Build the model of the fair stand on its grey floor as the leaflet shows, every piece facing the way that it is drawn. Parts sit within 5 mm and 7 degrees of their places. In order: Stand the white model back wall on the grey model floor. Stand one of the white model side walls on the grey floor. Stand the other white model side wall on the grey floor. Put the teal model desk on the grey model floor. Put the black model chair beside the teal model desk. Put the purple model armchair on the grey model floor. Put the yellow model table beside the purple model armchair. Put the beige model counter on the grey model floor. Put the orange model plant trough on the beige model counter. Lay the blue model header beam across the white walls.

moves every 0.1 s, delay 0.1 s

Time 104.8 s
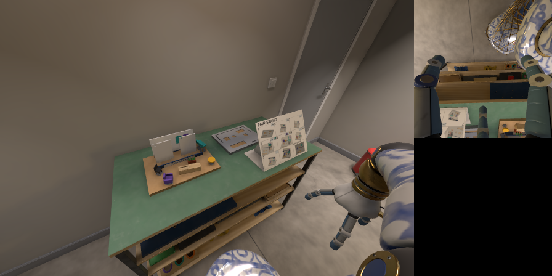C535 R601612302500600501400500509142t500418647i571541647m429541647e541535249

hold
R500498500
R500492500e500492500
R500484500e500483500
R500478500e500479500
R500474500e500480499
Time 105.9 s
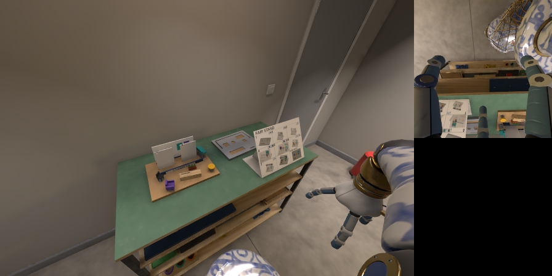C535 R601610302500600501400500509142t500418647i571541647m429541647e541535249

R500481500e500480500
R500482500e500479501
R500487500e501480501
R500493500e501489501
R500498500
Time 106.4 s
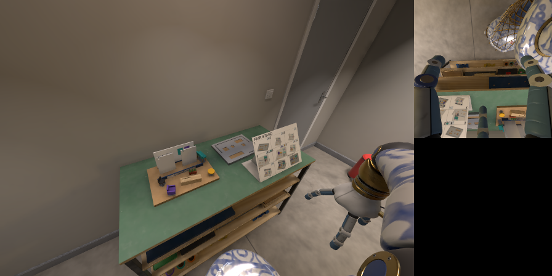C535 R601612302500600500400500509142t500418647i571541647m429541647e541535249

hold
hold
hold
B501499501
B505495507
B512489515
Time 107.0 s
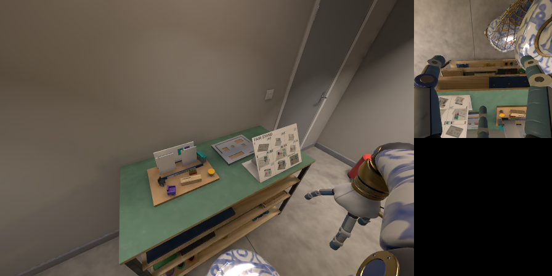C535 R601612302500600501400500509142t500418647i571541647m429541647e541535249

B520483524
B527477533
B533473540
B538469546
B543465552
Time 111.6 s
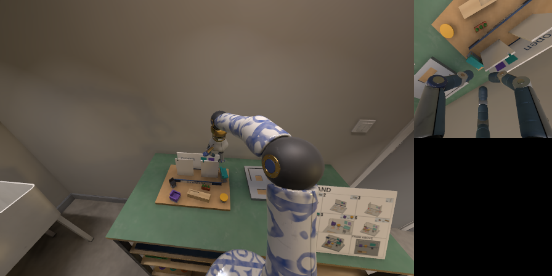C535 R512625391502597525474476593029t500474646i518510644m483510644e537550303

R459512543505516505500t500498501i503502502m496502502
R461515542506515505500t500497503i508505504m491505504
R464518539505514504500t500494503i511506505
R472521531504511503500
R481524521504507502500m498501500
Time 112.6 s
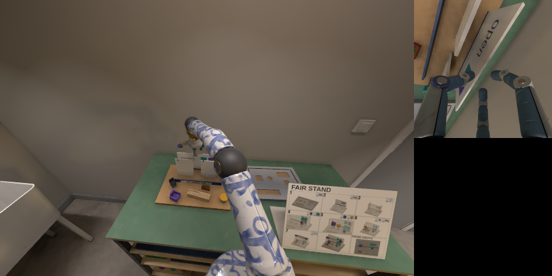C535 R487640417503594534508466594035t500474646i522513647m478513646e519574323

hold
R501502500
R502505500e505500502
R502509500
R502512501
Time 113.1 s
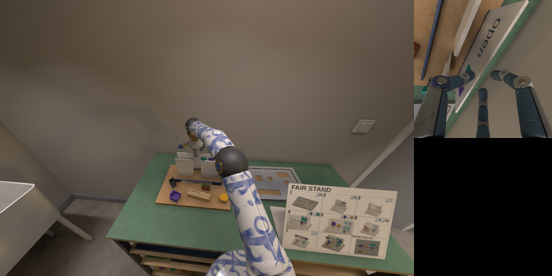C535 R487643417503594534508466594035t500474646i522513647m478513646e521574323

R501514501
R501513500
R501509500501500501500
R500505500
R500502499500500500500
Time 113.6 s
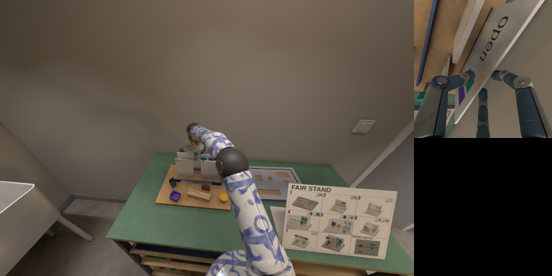C535 R488649417503594535509465593035t500474646i522513647m478513646e521575324

hold
R500500500
hold
Rt500502500i497499500m502499500
Rt500505500i495497500m504497500
hold
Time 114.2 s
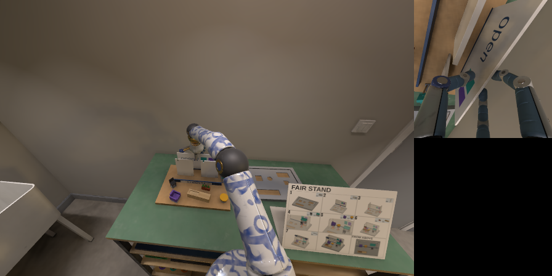C535 R488649417503594535508465593031t500476646i520512647m479512647e521575324

Rt500505500i495497500m504497500
Rt500505500i495497500m504498500
Ri495497500m504498500
Rt500505500i495497500m504498500
Rt500504500i495497500m504498500
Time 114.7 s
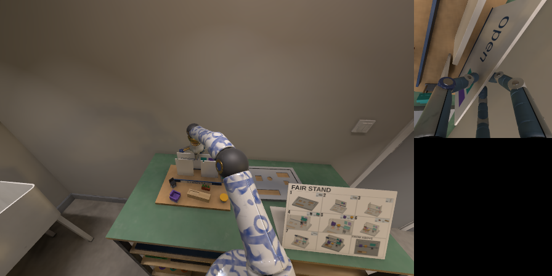C535 R488649417503594535508465593016t500484646i513507647m485509647e521575324

Rt500505500i495497500m504498500
Rt500501500i495497499m505497500
Rt500499500i494496499m505497500
Ri494496499m505497500
Rm505497499
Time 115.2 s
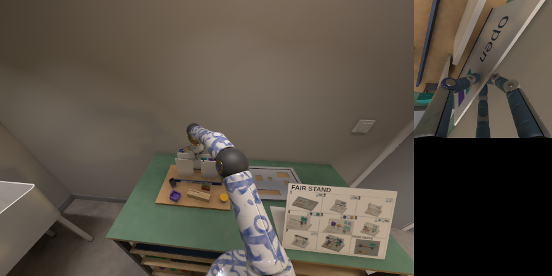C535 R488649417503594535508465593007t500484647i507505648m491506647e521575324

Rm505497499
Rt500506497i493495495m507496496
Rt500516492i481488486m518490487
Rt500524486i472483475m527484477
Rt500525485i470482472m529483474
R500498500
R500494500
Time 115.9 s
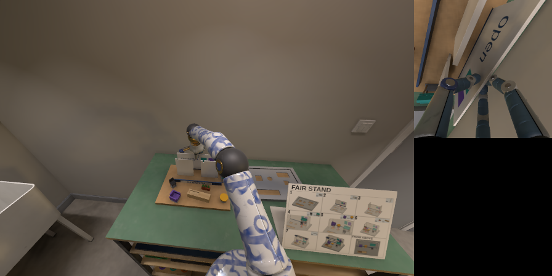C535 R488649417503594534508465593001t500487646i505503646m494504646e521575324

R501489500
R503485501
R506482502501499500500
R518483504501498500500i471483473
R533486507502496500500i471483474m527485476
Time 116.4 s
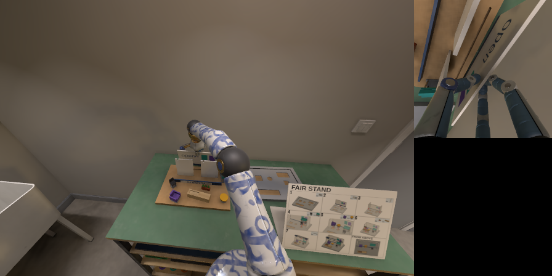C535 R490642418503594535507465593000t500487646i504503646m494503645e524572323

R547489509502495499500
R556492508502495499500
R561494504502497499500
R561496500501498498500
R561496497500499498500
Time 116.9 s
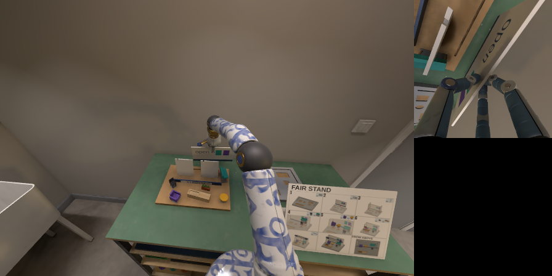C535 R518638421501592538500462592000t500487646i504503646m494503645e540565320

R562497495
R562496493499501498500
R562496493
R560495493500501498500
R561495492
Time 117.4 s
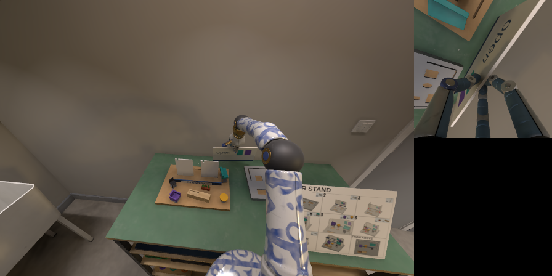C535 R553637418504593537499463593000t500487646i504503646m494503645e555561316

R561495491499501499500
R561494492499502499500
R561494492
R560494492499501499500
R558495492
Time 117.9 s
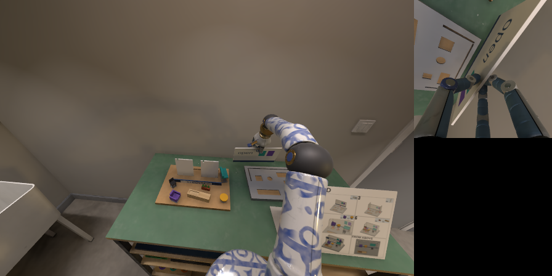C535 R587634414506593536500464593000t500487646i504503646m494503645e570563313

R552498493500502500500e526513498
R539503495
R527508496
R513510498
R503510499
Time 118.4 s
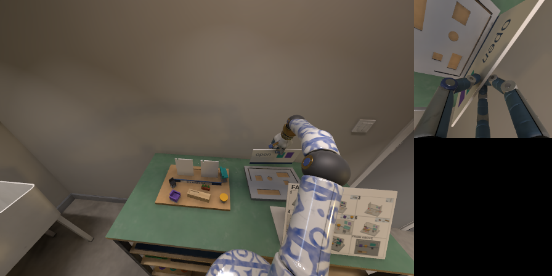C535 R609635411507593535502464593000t500487646i504503646m494503645e579569313

R500506500
hold
hold
hold
R499501499
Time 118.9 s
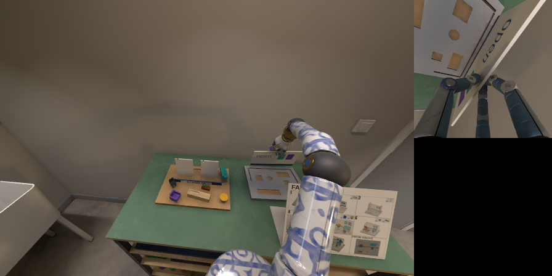C535 R609638411507593535502464593000t500487646i504503646m494503645e579569313

R500502498500499500500
R500504498
R500506498500499500500
R500507498
R500506498500499500500
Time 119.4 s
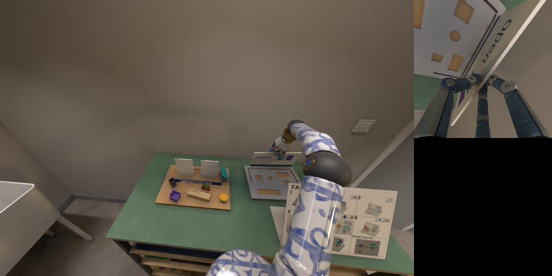C535 R609641411507593535501464593000t500487646i504503646m494503645e580569313

R500505499
R500503500
hold
hold
R499499499
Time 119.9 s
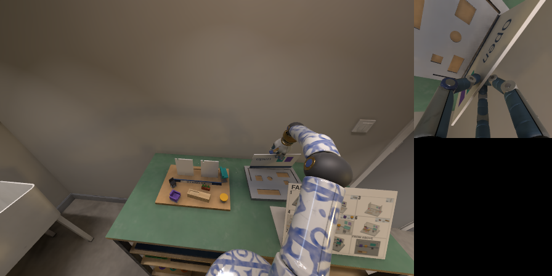C535 R609643410506593535500465594000t500487646i504503646m494503645e580569313

hold
hold
R501501499
R501502499
R500502499
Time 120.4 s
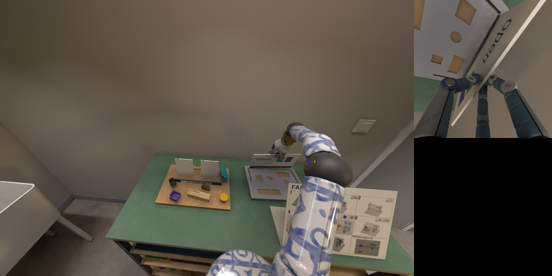C535 R609643410506593535500465594000t500487646i504503646m494503645e580569313

R499503500
R500503499
R500503499
R499502499
R497500499
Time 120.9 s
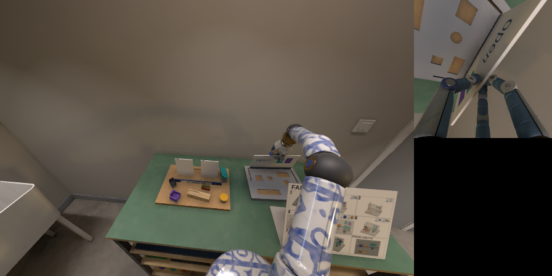C535 R609645410506593535500465594000t500487646i504503646m494503645e580569313

R496499499
R496499499
R497500500
R499502501
R501503500500500501500
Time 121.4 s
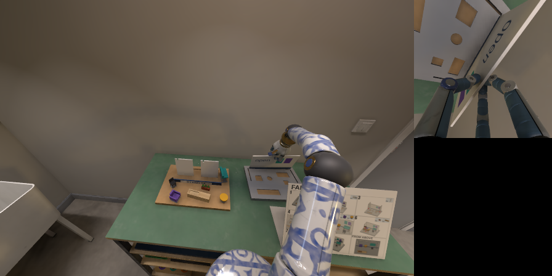C535 R608645410506593535500465593000t500487646i504503646m494503645e580569313

R502503500500500502500
R503503500501500502500
R503504500501500502500
R504503500500500503500
R504503500
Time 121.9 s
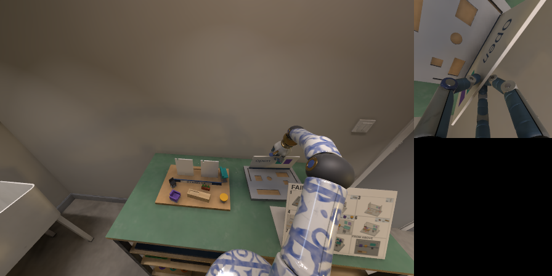C535 R609647410503593536501464593000t500487646i504503646m494503645e582571313

hold
hold
hold
hold
R501501500
R501498500
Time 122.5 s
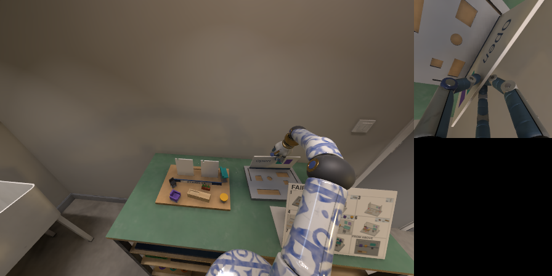C535 R610647410502593536501464593000t500487646i504503646m495503645e583571313

R501494500
R500490501
R498488501500500499500
R497490502499500497500
R497493502499500497500
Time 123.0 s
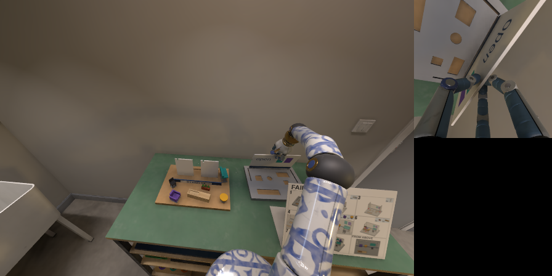C535 R609643410504594535501465594000t500487646i504503646m494503645e581570313

R497495502499500498500
R498497501
R499499500500500499500
hold
hold
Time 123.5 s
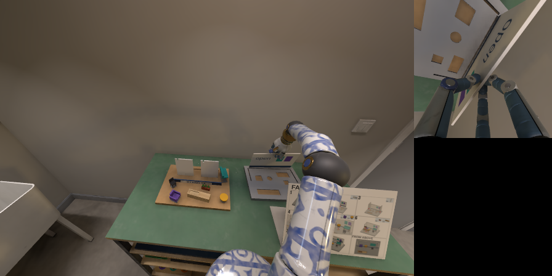C535 R608642411506594534500466594000t500487646i504503646m494503645e580570313

hold
R500499500500500499500
R500500500
R500500500500500498500
R500501499
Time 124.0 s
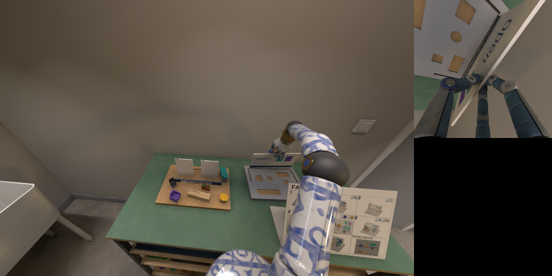C535 R609642411507594534499466594000t500487646i504503646m494503645e579570314

R500501499
hold
hold
hold
R499500499
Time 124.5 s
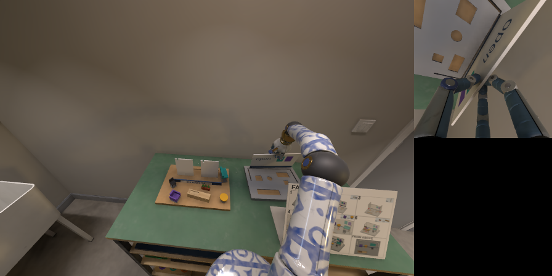C535 R609643411508594534499466594000t500487646i504503646m494503645e579569314

R499502499
R500502499
R500503499
R500503499
R499503499
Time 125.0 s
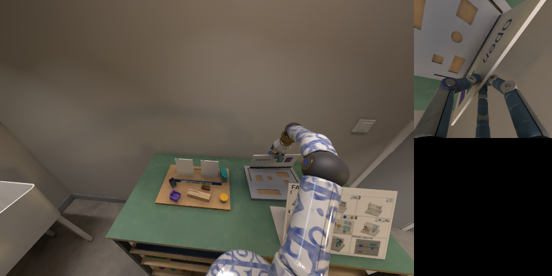C535 R608644410508594534499466594000t500487646i504503646m494503645e579569313

R498502499
R498500499
R497499499
R496499500
R497500501
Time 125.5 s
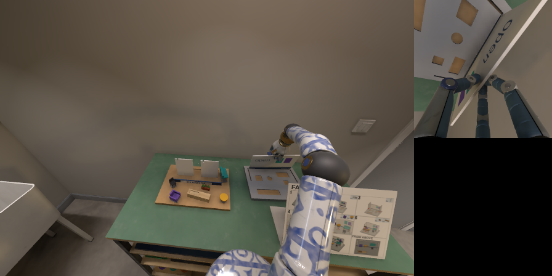C535 R607645410508594534499466594000t500487646i504503646m494503645e578569313

R499502500
R501503500500500502500
R502504500
R504504500500500503500
R504504500500500503500
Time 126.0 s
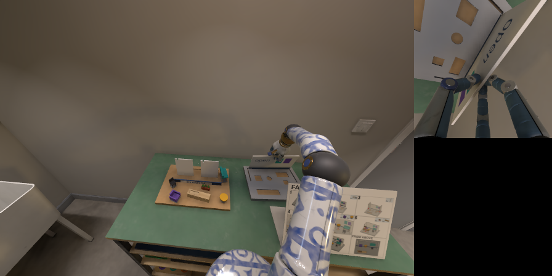C535 R608646410505594534500466594000t500487646i504503646m494503645e580570314

R504504500501500503500
R503503500
R503503500500500501500
hold
R502503500
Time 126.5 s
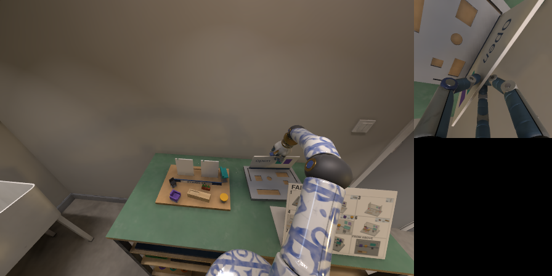C535 R609647410502594535501465594000t500487646i504503646m495503645e582572314

hold
hold
R502501500
R501499500
R501495500
R500491500
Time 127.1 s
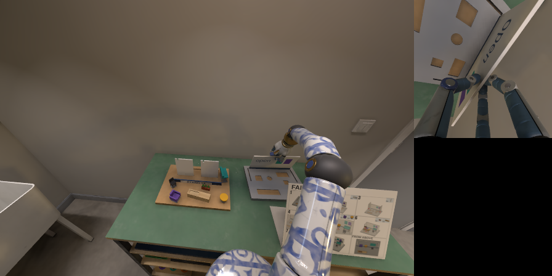C535 R609647410502594534501466594000t500487646i504503646m495503645e582572313

R499488501500500498500
R497489502500500497500
R495492502500500497500
R496495501500500498500
R498497501
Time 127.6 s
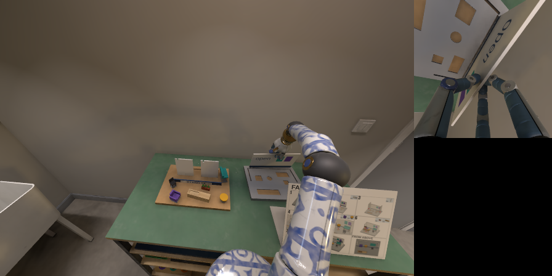C535 R608642411506594534500466594000t500487646i504503646m494503645e579570314

hold
hold
hold
R501503498
R502506497500499499500
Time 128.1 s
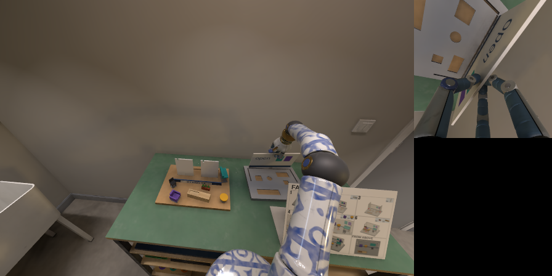C535 R608642411506594534500466594000t500487646i504503646m494503645e579570314

R501505498
R500503499
R500503499
R500504498
R499502499
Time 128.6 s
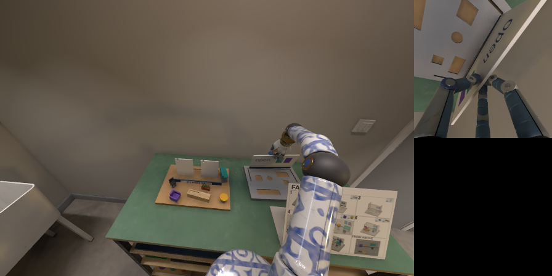C535 R608645410507594534499466594000t500487646i504503646m494503645e580570313

R497500499
R496499499
R496499500
hold
R499502500499500501500
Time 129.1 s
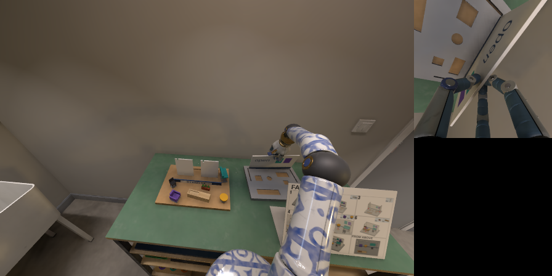C535 R607645410507594534499466594000t500487646i504503646m494503645e579569313

R500503500500500502500
R501504500500500502500
R502505500500500502500
R503505501500500503500
R503505501500500503500
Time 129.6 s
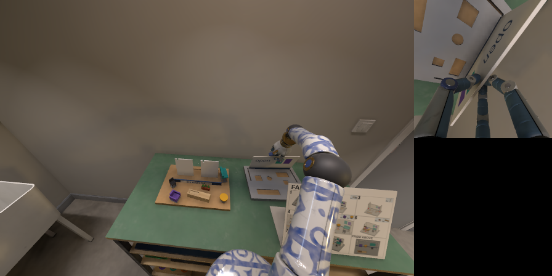C535 R609646410504594534500466594000t500487646i504503646m494503645e581570314

R502504500500500503500
hold
hold
hold
R500502501
R500499501
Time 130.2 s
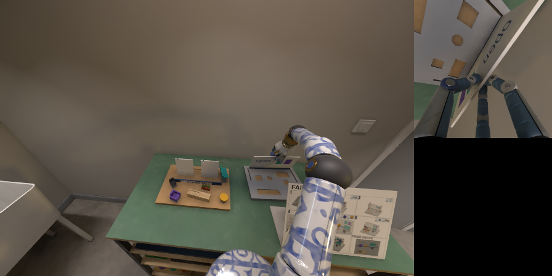C535 R609647410501594534501466594000t500487646i504503646m494503645e583572314

R500495501
R500491501500500499500
R499489501500500498500
R497490501499500497500
R497492502
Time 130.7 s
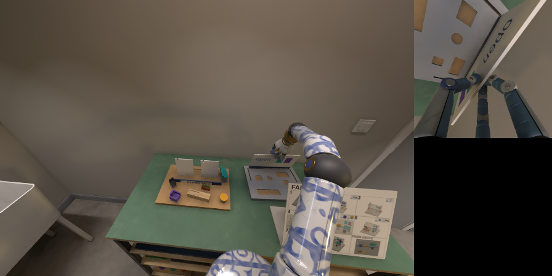C535 R609643410504594533500467594000t500487646i504503646m494503645e581571314

R497494502499500498500
R498497501
hold
hold
hold
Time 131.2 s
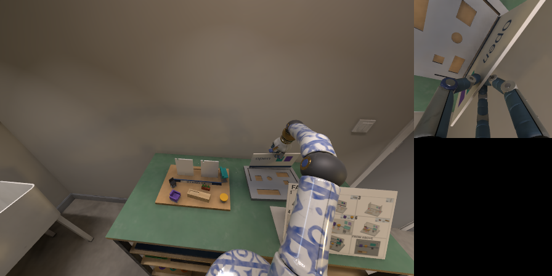C535 R608642411505595532499468595000t500487646i504503646m494503645e579571315

R501503499500499500500
R502506499
R502505500
R501503500
R500503499
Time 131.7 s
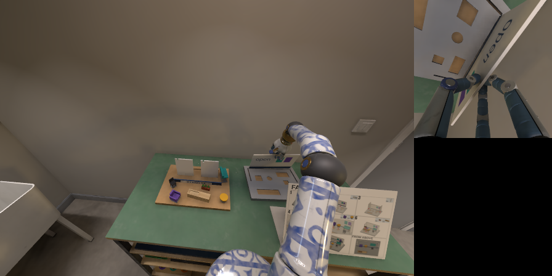C535 R609644411505595532499468595000t500487646i504503646m494503645e580572315

R499504498
hold
R498500499
R497499499
R496499500
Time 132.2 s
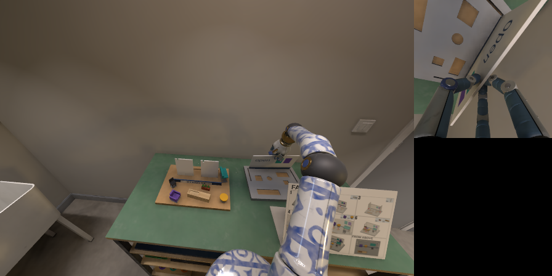C535 R608646410505595532499468595000t500487646i504503646m494503645e580571315

hold
R499501499
R501502500500500501500
R502503500500500502500
R503503500500500502500
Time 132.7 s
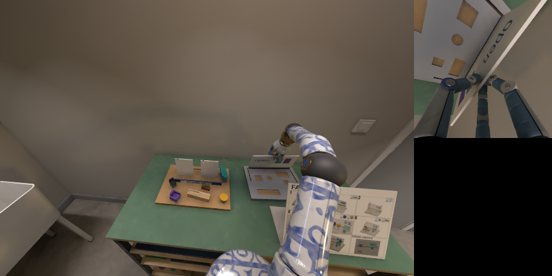C535 R608646410504595532499468595000t500487646i504503646m494503645e580572315

R504503499500500502500
R504503500501500502500
R503502500501500502500
R502502500
hold
